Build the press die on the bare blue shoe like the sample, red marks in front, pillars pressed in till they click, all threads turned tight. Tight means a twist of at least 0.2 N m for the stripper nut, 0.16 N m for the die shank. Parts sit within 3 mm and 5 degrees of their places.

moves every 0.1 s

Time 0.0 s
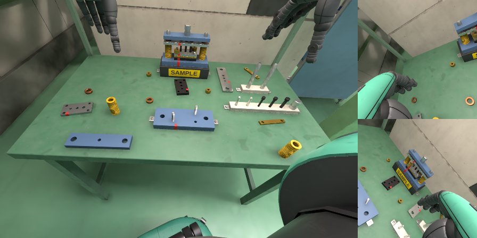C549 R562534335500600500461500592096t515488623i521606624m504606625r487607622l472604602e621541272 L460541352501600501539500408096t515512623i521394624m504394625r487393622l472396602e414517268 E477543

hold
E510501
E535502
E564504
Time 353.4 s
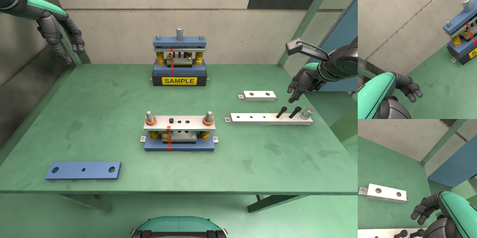C551 R591584339500600501548500587030t515524624i524570626m506569625r490541566l478539560e626529244 L429550346500600500500500400044t515483624i524424625m506424625r490460566l479461560e378529259 E500544

R512526500
R503519500
R500510500
hold
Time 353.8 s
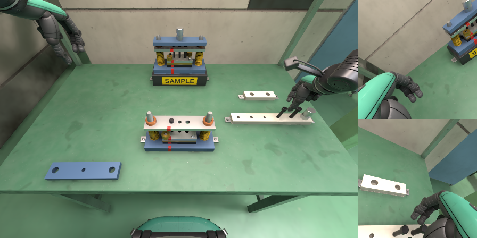C552 R594592339500600500550500587030t515524624i524570626m506569625r490541566l478539560e627531244 L429550346500600500500500400044t515483624i524424625m506424625r490460566l479461560e378529259 E500544

hold
hold
R496501502500501500500
R494504503
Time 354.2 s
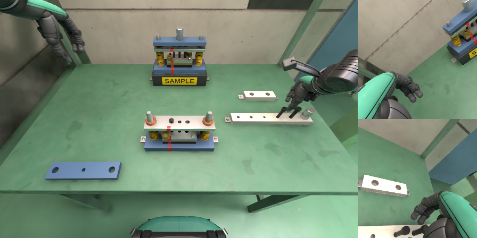C551 R593593339500600500551500586030t515524624i524570626m506569625r490541566l478539560e626531245 L429550346500600500500500400044t515483624i524424625m506424625r490460566l479461560e378529259 E500544

R496512502500501500500
R499518501e499498506
R500513500
hold
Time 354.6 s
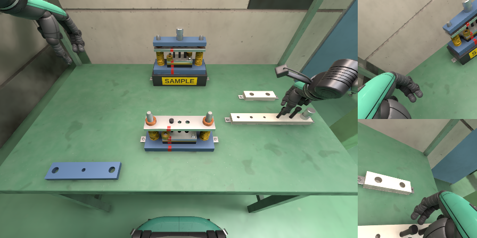C551 R593598340500600500551500586030t515524624i524570626m506569625r490541566l478539560e626530247 L429550346500600500500500400044t515483624i524424625m506424625r490460566l479461560e378529259 E500544

hold
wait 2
R500500500t500503500i500495500m500497500
Rt500505500i500493500m500495500
Rt500505500i500493500m500495500
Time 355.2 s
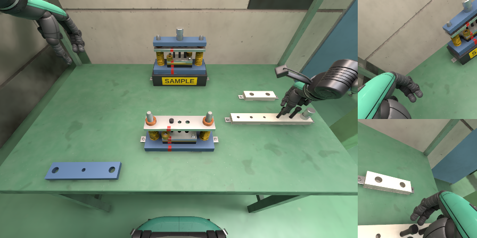C551 R593598340500600500551500586024t515527624i524566626m506566625r490541566l478539560e626530247 L429550346500600500500500400044t515483624i524424625m506424625r490460566l479461560e378529259 E500544

Rt500505500i500493499m500495500
Rt500504500i500493499m500495500
Rt500504500i500494500m501495500
Rt500505500i500495500m501495500
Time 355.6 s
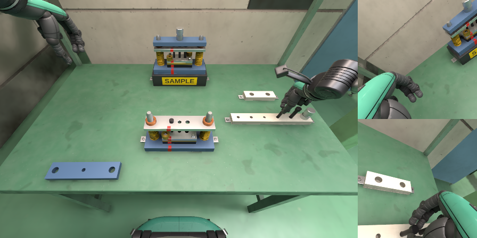C551 R593598340500600500551500586012t515532625i524558626m506560625r490541566l478539560e626530247 L429550346500600500500500400044t515483624i524424625m506424625r490460566l479461560e378529259 E500544

Rt500505500m500495500
Rt500502499m500499499
Rt501507498i499497499m499497498r500500499l501500499
Rt501511496i498495498m500496497r500500497l501500497
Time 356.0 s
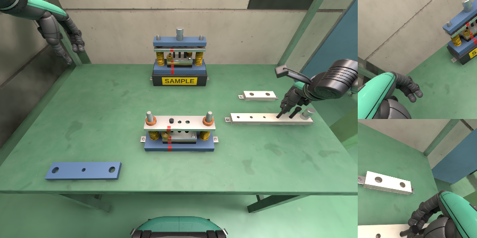C551 R593598340500600500551500586009t515533625i524556626m506558625r490541566l478539560e626530247 L429550346500600500500500400044t515483624i524424625m506424625r490460566l479461560e378529259 E500544

hold
R500497500t501511497i499494498m500495498r500500497l501500497
R500484500r500500497l501501497
R497470500t501511497m499494498
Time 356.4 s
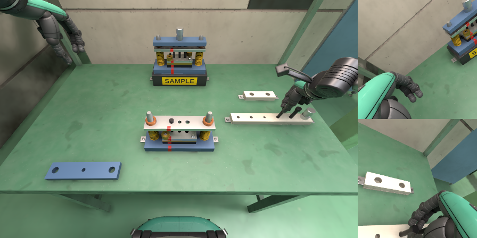C551 R593596340500600500551500586008t515534624i524556626m507558625r490540562l479539556e626530246 L429550346500600500500500400044t515483624i524424625m506424625r490460566l479461560e378529259 E500544

R481465500500497500500r500500497l500500498
R463467500500493500500t501512497i498493498l500500498
R448474502500491500500r499500497l500500498
R440481502499491500500t501512496l500501498e487482532
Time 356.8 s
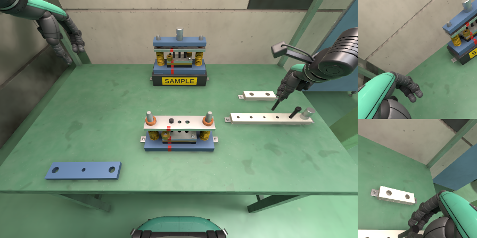C551 R579583340500600501544499590007t515534625i524555626m506558625r490540559l479540553e624526252 L429550346500600500500500400044t515483624i524424625m506424625r490460566l479461560e378529259 E500544

R437485501499491500500e482480535
R437485498500490500500r500501498l500501499e479481535
R437486494500490501500e477484533
R438484491500491501500e475482531
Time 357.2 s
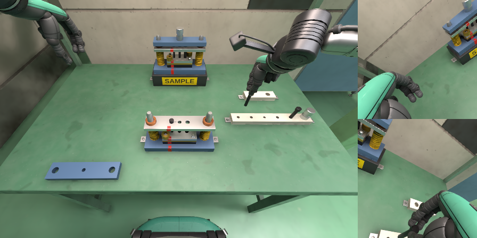C551 R556577339501600500532500595007t515534624i524555626m506558625r490541557l479541552e616518266 L429551346500600500500500400044t515483624i524424625m506424625r490460566l479461560e378529259 E500544

R439485485500491501500r500501499l500501499e474482528
R440485481500490500500e472482526
R441485477500490500500e470485525
R443485474500491501500e468486523
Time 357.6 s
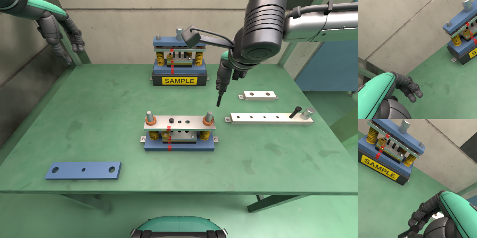C552 R527570331501600500517500599007t515534624i524555626m506558625r490542556l478542551e603510278 L429550346500600500500500400044t515483624i524424625m506424625r490460566l479461560e378529259 E500544

R444487471500491501500e466485521
R446489471500491501500e464485519
R456498476500491500500t500511496r500501500e468491516
R468508483500493500500e476498513
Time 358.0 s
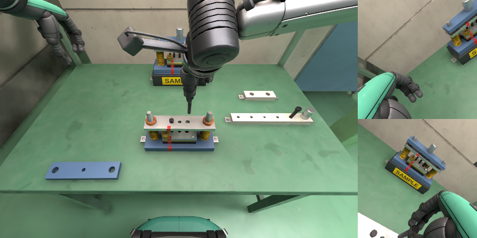C551 R506566320500600501506499600007t515534624i524555626m506558625r490542556l478542551e589505287 L429550346500600500500500400044t515483624i524424625m506424625r490460566l479461560e378529259 E500544

R483512491499496501500e486502508
R495511498
R501507500
hold
